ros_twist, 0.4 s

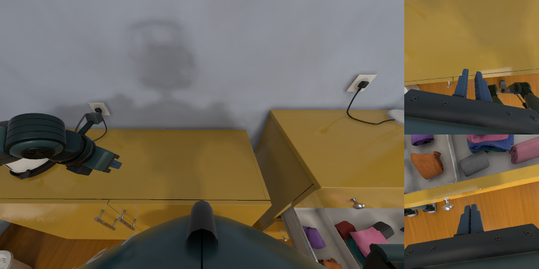R -38 -646 145, 34 0 -94, 0 -100 0, 2. L 354 272 449, 38 -1 -93, -31 -94 -12, 15. Base. Head 0 43. Camera 112 0 798, 73 0 -68, 0 -100 0

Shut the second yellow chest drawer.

right_twist: {linear: {x: 0.007, y: 0.001, z: -0.001}, angular: {x: 0.00, y: -0.03, z: -0.02}}
right_gripper: {position: 0.006}
left_twist: {linear: {x: 0.000, y: 0.000, z: 0.000}, angular: {x: 0.00, y: 0.00, z: 0.00}}
left_gripper: {position: 0.015}
cmd_vel: {linear: {x: 0.000, y: 0.000}, angular: {z: 0.000}}
head: {pan: 0.00, tilt: 0.00}
